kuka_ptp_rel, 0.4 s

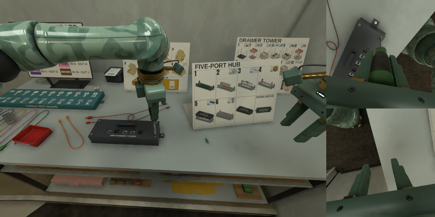R joints 125 71 -93 125 -117 129 -80, 376 -314 230, 0 -1 -100, 100 -1 0, 39. L joints 117 20 -96 98 140 -108 40, 462 49 192, 1 1 -100, -95 -32 -1, 29. Torso joints 285. Base. Camera 170 4 476, 74 4 -68, 5 -100 0

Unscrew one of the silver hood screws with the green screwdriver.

R: PTP_REL {A1 0.03, A2 0.01, A3 0.03, A4 0.09, A5 0.02, A6 0.02, A7 0.08}
L: PTP_REL {A1 8.90, A2 -1.78, A3 -10.64, A4 -0.36, A5 3.06, A6 10.89, A7 39.05}
L: GRIP(19.0)
